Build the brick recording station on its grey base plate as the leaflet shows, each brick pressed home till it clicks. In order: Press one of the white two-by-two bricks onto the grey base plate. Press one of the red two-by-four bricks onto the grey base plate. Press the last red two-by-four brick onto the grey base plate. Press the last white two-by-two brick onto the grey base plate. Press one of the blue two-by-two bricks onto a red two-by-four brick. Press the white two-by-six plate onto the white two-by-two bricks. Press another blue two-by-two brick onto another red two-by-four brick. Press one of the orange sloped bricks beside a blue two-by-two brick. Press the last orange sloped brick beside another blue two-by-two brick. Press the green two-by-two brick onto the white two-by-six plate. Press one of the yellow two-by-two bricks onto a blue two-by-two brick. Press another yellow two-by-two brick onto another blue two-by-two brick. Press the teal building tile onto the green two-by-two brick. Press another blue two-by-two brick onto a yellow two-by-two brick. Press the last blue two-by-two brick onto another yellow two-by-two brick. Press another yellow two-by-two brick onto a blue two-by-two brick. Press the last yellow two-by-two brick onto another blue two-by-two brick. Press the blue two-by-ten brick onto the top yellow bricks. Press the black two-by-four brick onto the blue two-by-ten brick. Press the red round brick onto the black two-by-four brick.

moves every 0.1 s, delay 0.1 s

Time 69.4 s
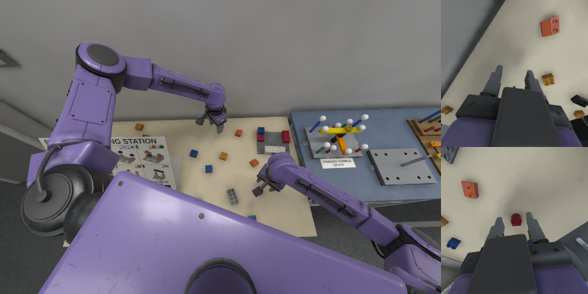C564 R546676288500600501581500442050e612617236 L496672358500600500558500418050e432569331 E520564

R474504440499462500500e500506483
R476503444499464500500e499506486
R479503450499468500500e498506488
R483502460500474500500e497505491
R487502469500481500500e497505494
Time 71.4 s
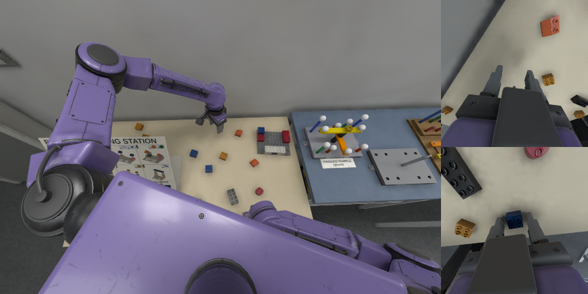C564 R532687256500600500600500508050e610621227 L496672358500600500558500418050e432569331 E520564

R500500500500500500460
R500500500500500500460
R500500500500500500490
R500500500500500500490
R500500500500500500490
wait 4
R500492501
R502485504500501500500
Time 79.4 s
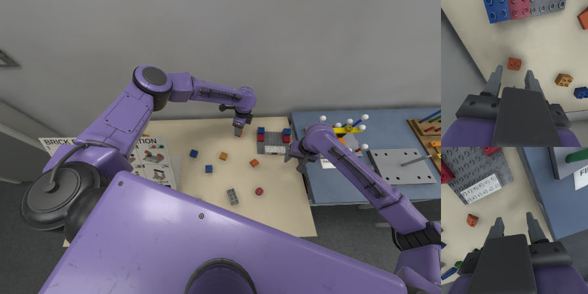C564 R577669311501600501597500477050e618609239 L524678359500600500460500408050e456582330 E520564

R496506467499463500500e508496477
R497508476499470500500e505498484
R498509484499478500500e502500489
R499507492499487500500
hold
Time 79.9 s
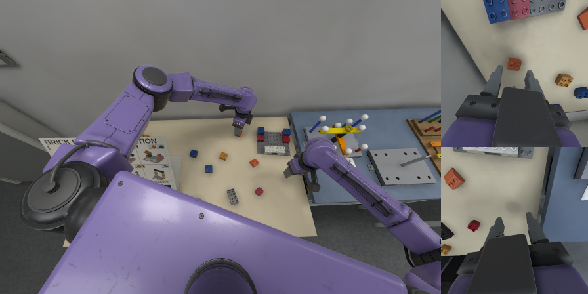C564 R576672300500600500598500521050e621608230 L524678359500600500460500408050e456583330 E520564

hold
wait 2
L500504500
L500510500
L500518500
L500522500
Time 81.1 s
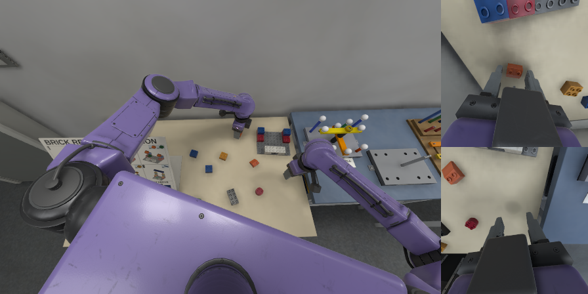C564 R575673299500600500597500524050e621608229 L524687359500600500460500408050e459588329 E520564

L500501499500501500460
L500500500500500500460
L500500500500500500462
hold
hold
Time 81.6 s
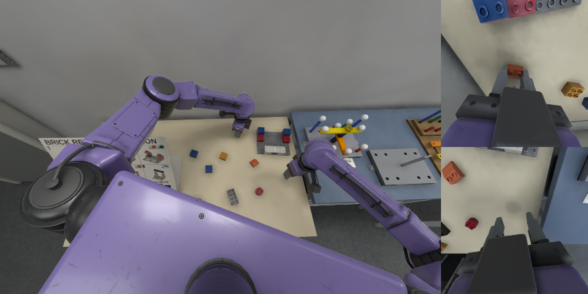C564 R575673299500600500597500524050e621608229 L524688359500600500460500408030e460588328 E520564

hold
L500492499500499500500
L502483499500496500500e494491503
L506476498500487500500
L511474497500476500500
L516477495500467500500
L519480493500461500500
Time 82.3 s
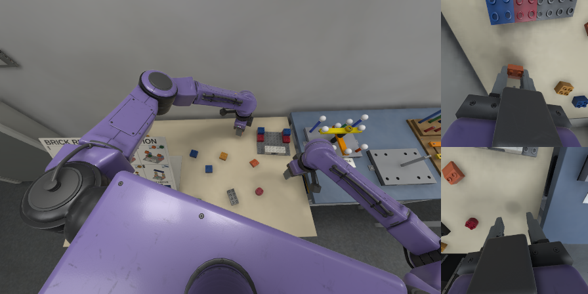C564 R575673299500600500597500524050e621608229 L526682358500600500471500404030e459585329 E520564

L520484493500459500500e517490499
L520487493499458500500e516492497
L520489493499457500500e516494496
L520491493500457500500e519492495
L521492493500457500500e519492494
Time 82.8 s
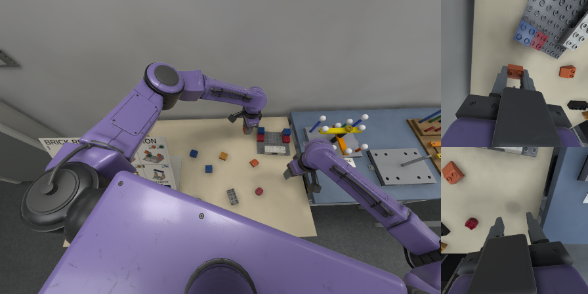C564 R575672299500600500597500524050e621608229 L533675356500600500526500403030e465580329 E520564

L521492493500457500500e520494494
L521493493500457500500e520495493
L520494493500457500500e520497493
L520495493500457500500
L520497493500458500500
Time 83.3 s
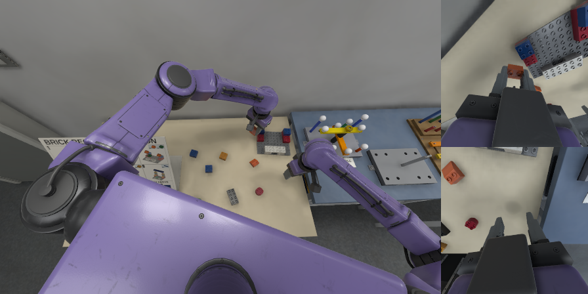C564 R575672299500600500597500524050e621608229 L542672353500600500576500435030e473577326 E520564

L519499493500460500500
L518502493500463500500
L514506495500470500500
L510509497501479499500
L505509498501488499500
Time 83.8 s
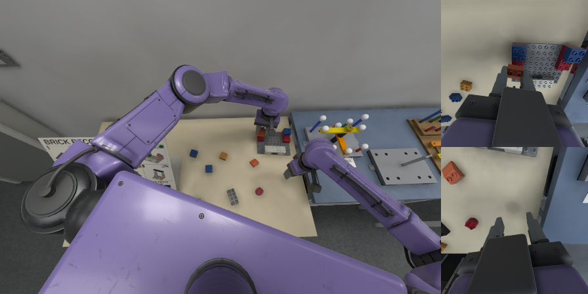C564 R575672299500600500597500524050e621608229 L549672350500600500599500483030e481576322 E520564

hold
L501502500500498500500
hold
hold
hold
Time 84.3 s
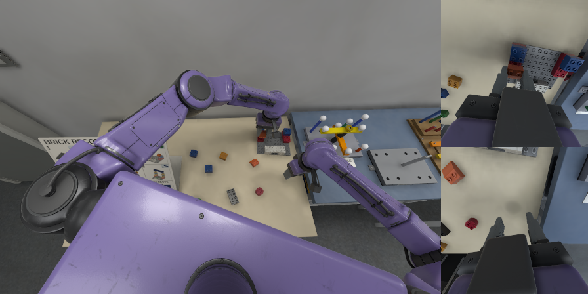C564 R575672299500600500597500524050e621608229 L550674350500600500600500494030e483578321 E520564

hold
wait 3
L500506501
L500511501
L500515502
L500514502
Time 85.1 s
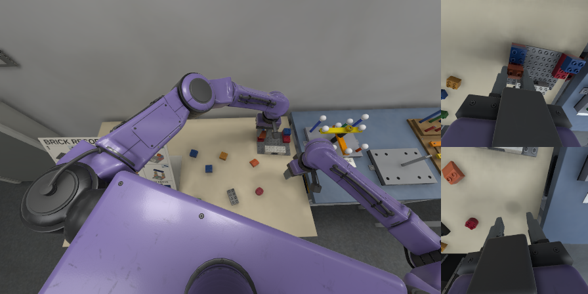C564 R575672299500600500597500524050e621608229 L550676350500600500600500494030e484579320 E520564

L500511502
L500508500
L500507501
L500508500
L500510500
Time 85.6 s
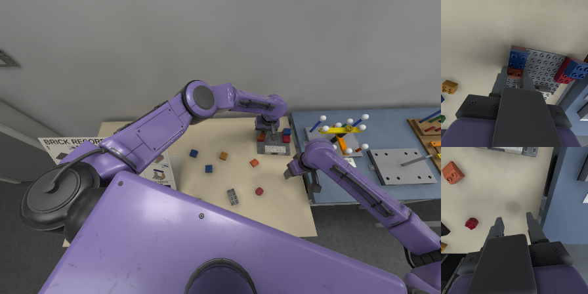C564 R575672299500600500597500524050e621608229 L551680351500600500600500494030e485583319 E520564

L500512500
L500512500
hold
hold
hold
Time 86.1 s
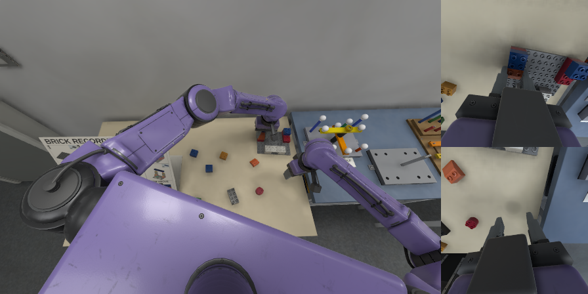C564 R576672300500600500597500524050e621608230 L551681352500600500600500494030e486585319 E520564

L499505500
L499500499500501500514e496500504
L499499499
L500497500500500500500
hold
L500498499
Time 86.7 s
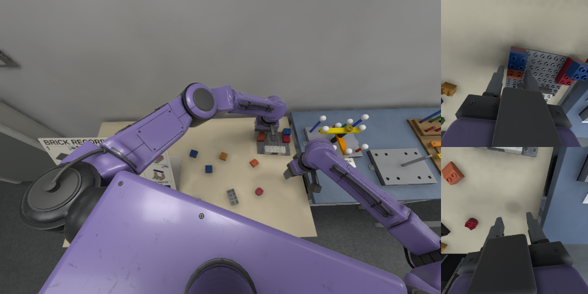C564 R575672299500600500597500524050e621608229 L550681350500600500600500493044e484585318 E520564

hold
hold
hold
hold
R492501504500498500500 L499491500
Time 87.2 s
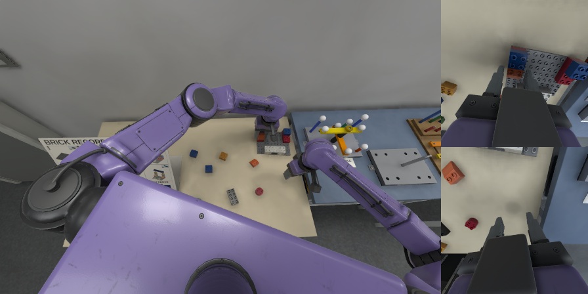C564 R575672299500600500597500524050e621608229 L551681350500600500600500494044e484585318 E520564

R484503508500495500500 L496483500
R470505516500491500500 L482475503501501500500
R458507522500488500500e476519533 L465473504501501500506
R447508529500486500500e467522541 L447478506502502500500
R440509532500484500500e460522545 L434486506502502500500
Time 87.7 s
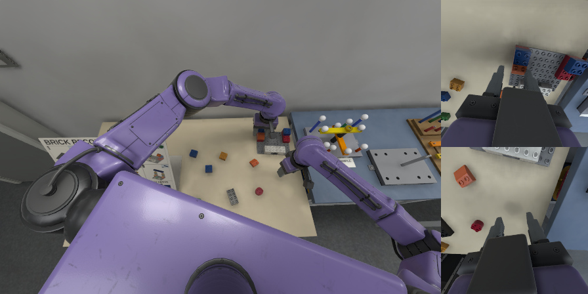C564 R568674303500600500595500532050e616611236 L546675351500600501600500493050e479577323 E520564

R440509532500484500500e458518544 L427494507502502500500
R443509530501484500500e458514540 L424499507503502500500e440474515
R454507524501487500500e465510532 L424502507503502500500e440478511
R465505518501490500500e473506523 L424503506503503500500e441482506
R480502511 L424503506503503500500e442484502
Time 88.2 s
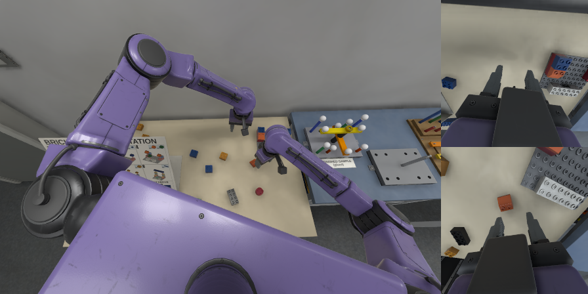C564 R545678315500600499586500551050e601618253 L519672354501600506600500490050e457564331 E520564

R490501505 L424503506503503500500e442485498
L425504506503502500500e443490495
L425504506503502500500e442492491
L425504507503502500500e441495487
L425504507503502500500e441497483
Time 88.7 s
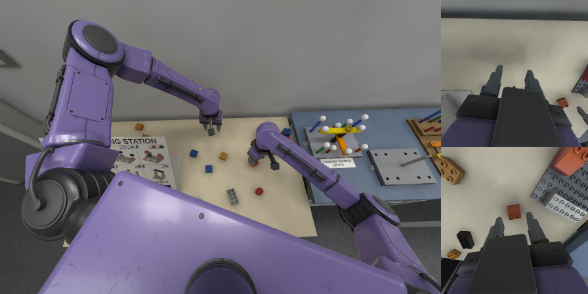C564 R540678318500600500583500555050e597619256 L488673357502599510599500486050e433558331 E520564

L425504507503502500500e441500479
L425504506503502500500e442502475
L425503507503503500500e443504471
L425503507503503500500e445507467
L425504508503503500500e447510463
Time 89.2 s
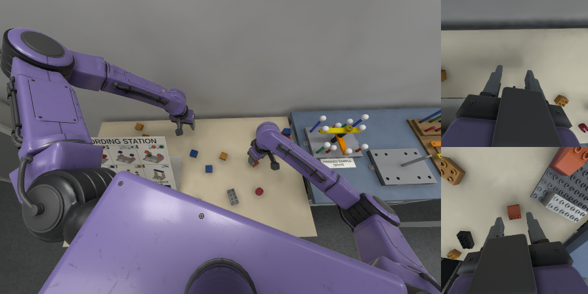C564 R540678318500600500584500555050e597619256 L458674360503599515599500483050e409558322 E520564

L425504507504502500500
L425504507504502500500
L425504507504502500500
L426504507503502500500e459529449
L427504507503502500500e464539445
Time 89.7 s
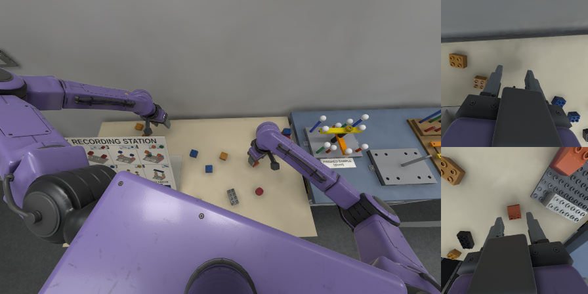C564 R540678318500600500584500555050e597619256 L428676364504598519598500480050e388563306 E520564

L434504506503502500500e471544447
L442504505503502500500e481541455
L450503504502502500500
L458502503502501500500
L471502502
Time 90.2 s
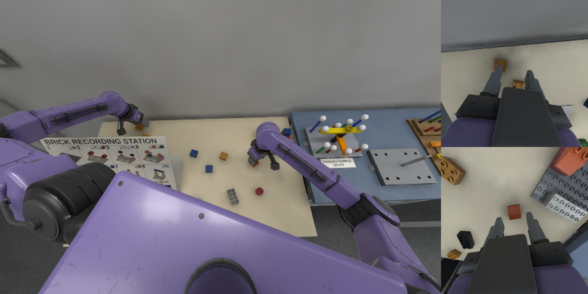C564 R540678318500600500584500555050e597619256 L402677366506597523597500477050e377579286 E520564

hold
hold
hold
hold
R500505500
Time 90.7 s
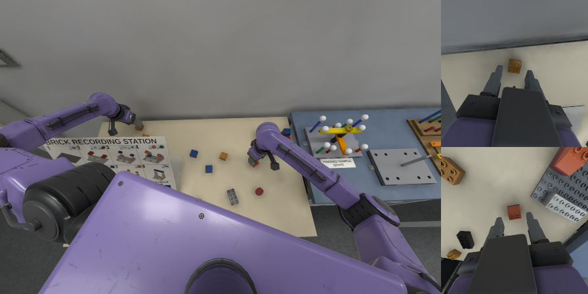C564 R540678318500600500584500555050e597619256 L394678367506597524597500476050e376582283 E520564

R500510500
R500518499
R500523499e494508496
R501523500e494508496
R500519500e494507496
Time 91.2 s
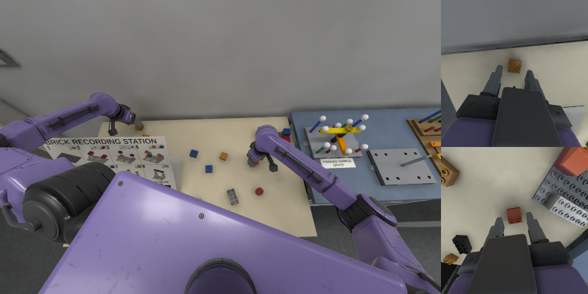C564 R540684318500600500584500555050e596620256 L395678367506597524597500476050e376582283 E520564

R500511500
hold
R500502500
R500501500500500500460
R500500500500500500460
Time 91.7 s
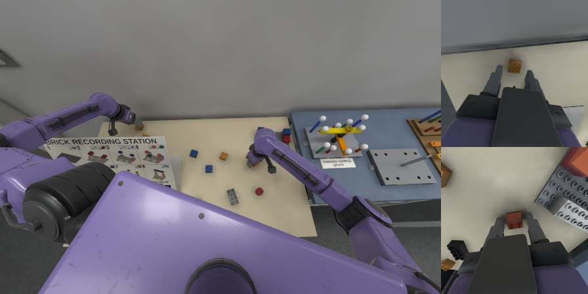C564 R540688318500600500584500555047e594622255 L395678367506597524597500476050e376582283 E520564

R500500500500500500468
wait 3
R501492500
R502484501500498500500
R507474504500490500500e509491504
R512469508500480500500e511488505
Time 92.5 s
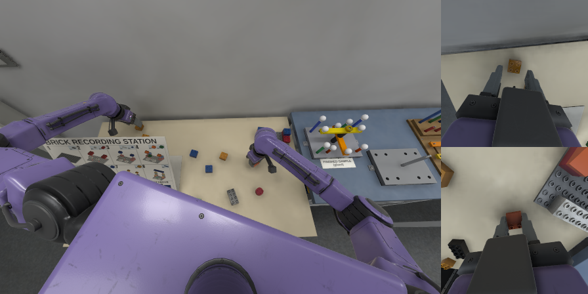C564 R540686318500600500583500555030e595621255 L395678367506597524597500476050e376582283 E520564

R518470512500470500500e511487506
R522475515500464500500e511487506
R523482516500461500500e509488505
R524486517500460500500e507490505
R524490517500459500500e506491504
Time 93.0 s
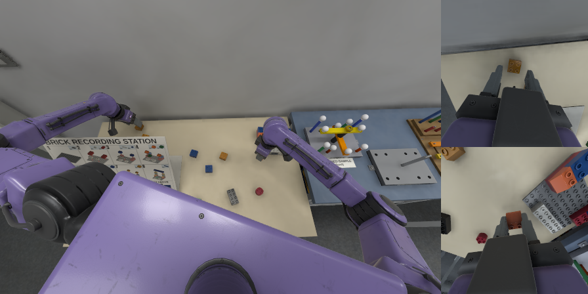C564 R547675323500600500556500583030e600616257 L395678367506597524597500476050e376582283 E520564

R525492517500459500500e505492504
R525494517500459500500e504493504
R525495518500459499500e503493504
R524496517500459499500e502494504
R524497517500459499500e501495504
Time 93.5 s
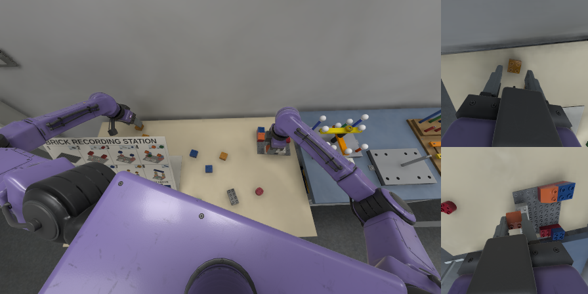C564 R557672330500600500503500600030e602613259 L395678367506597524597500476050e376582283 E520564

R524497517500459500500e501495504
R524497517500458500500e500495504
R524498517500458500500e500494505
R525498517501458500500e499495506
R525498517501459500500e499494506
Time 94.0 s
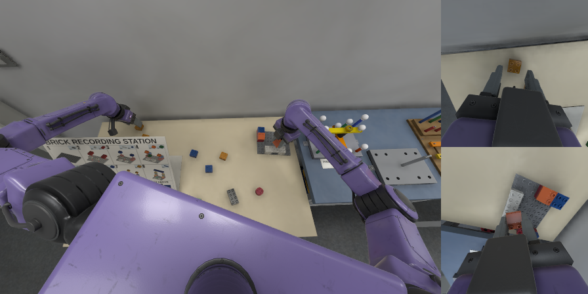C564 R567671337500600500448500585030e602611261 L395678367506597524597500476050e376582283 E520564

R525498517501459500500e498495507
R524500517500459500500e497494508
R524502516500459500500e496495508
R523503516500461500500e495495509
R521505514501465500500e495496509
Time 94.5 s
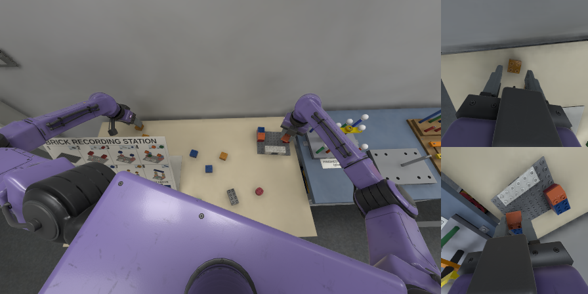C564 R576671344500600500410500544030e601608263 L395678367506597524597500476050e376582283 E520564

R517509511501472500500e494498507
R511511508501480499500e494500505
R506509504 L500499500
R503505502500494500500
R501502500500498500500
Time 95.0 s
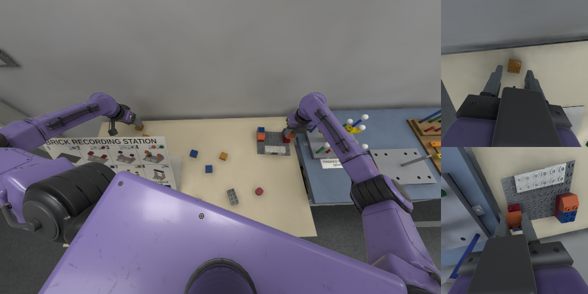C564 R583674348500600500400500508030e598608266 L395678367506597524597500476050e376582283 E520564

hold
hold
hold
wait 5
R500506500
R499511500
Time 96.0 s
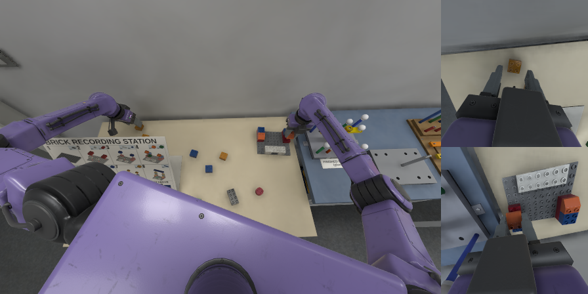C564 R583674348500600500400500506030e598608266 L395678367506597524597500476050e376582283 E520564

R498514501
R498514502
R499511501
R500509500
R501507500
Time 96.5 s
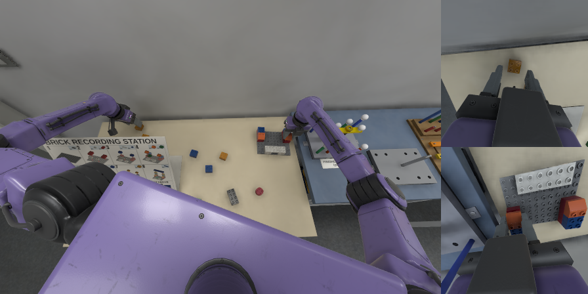C564 R582679348500600500400500507030e596608267 L395678367506597524597500476050e376582282 E520564

R500508500
R500510500
R500512500
R500513500e494506500
hold
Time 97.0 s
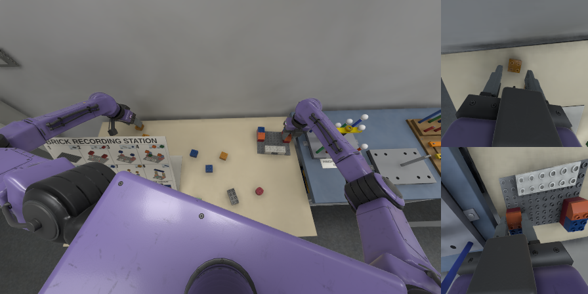C564 R583681349500600501400500506030e596609268 L395678367506597524597500476050e377582283 E520564

hold
hold
hold
R500505499
R500500499500500500514
hold
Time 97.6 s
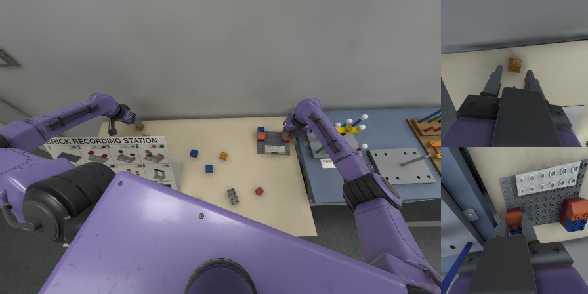C564 R583681349500600500400500506030e595609268 L395677367506597524597500476050e377582283 E520564

R501498500500500500500
hold
hold
hold
R500500500
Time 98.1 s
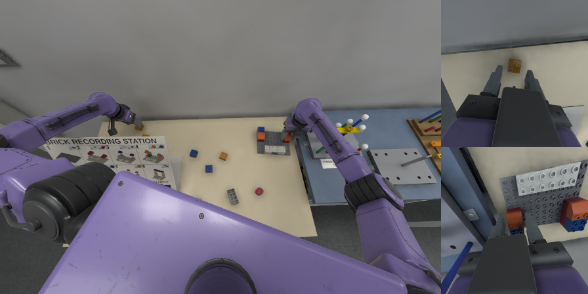C564 R583681349500600500400500506044e596609267 L395677367506597524597500476050e376582283 E520564

hold
hold
hold
R499492499
R497483498500501500500
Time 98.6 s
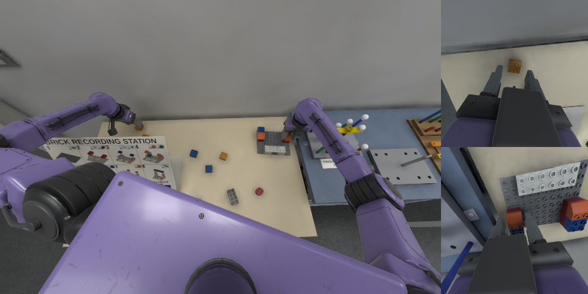C564 R583681348500600500400500506044e596609267 L395677367506597524597500476050e376582282 E520564

R487474492500506500500e511498492
R475470482500512500506e514501488
R460475472500518500500e513505484
R450483463500523500500e511508484
R442493459499526500500e506511485
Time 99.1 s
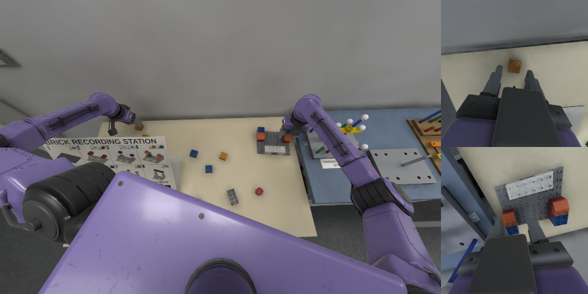C564 R576672344500600501401500517050e600609263 L395678367506597524597500476050e376582283 E520564

R439500457499527500500e501512488
R438504456499528500500e497513491
R438506456499528501500e493513493
R438506456500528501500e490513495
R438506455500528501500e486514498
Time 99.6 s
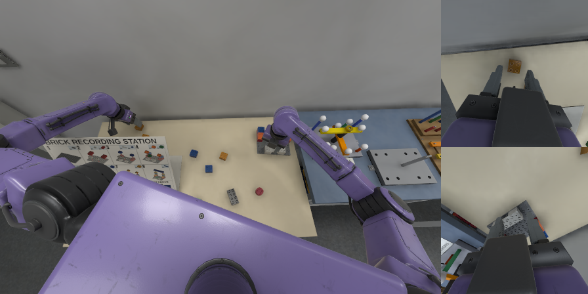C564 R552671328500600500414500551050e601613259 L395677367506597524597500476050e376582282 E520564

R438506456500527500500e483514500
R437506456499527500500e479515502
R438505457499528500500e475515503
R438505456499528501500e472515503
R438505456500528501500e469515503
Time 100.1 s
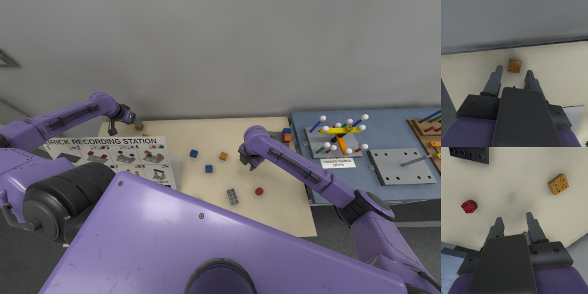C564 R527674310500600500439500579050e594619259 L395677367506597524597500476050e376582282 E520564

R438505456500528501500e466515503
R438505456500528500500e462516502
R439505457500528500500e458516501
R439505457500527500500e455515499
R441505458500527500500e454514496
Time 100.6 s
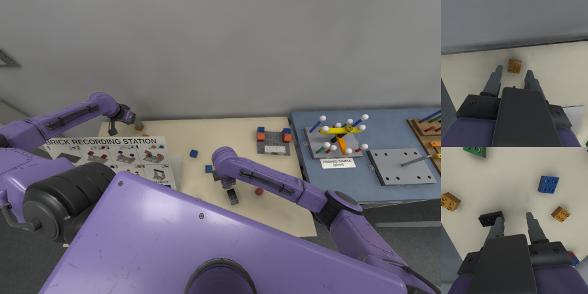C564 R502676293500600500474500597050e580625260 L395678367506597524597500476050e376582283 E520564

R445504461500525501500e456511495
R452504465500522501500e460509493
R459503471500519501500e465507493
R467503477500515500500e471506493
R478502484500510500500
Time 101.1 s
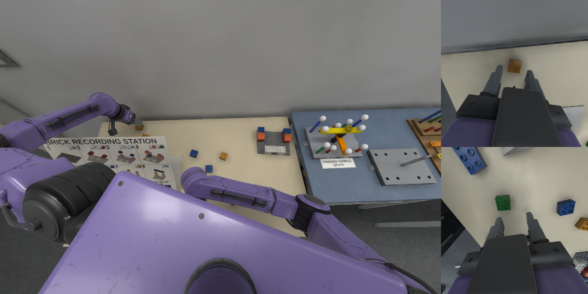C564 R481678278500600500507500600050e562630258 L395678367506597524597500476050e377582283 E520564

hold
hold
hold
hold
hold
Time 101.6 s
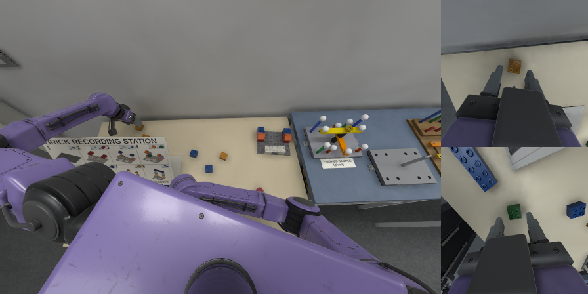C564 R475678274500600500516500599050e557631257 L395677367506597524597500476050e376582282 E520564

R500504500
R500510500
R500517500
R500522500e500503495
R500522500e500503494
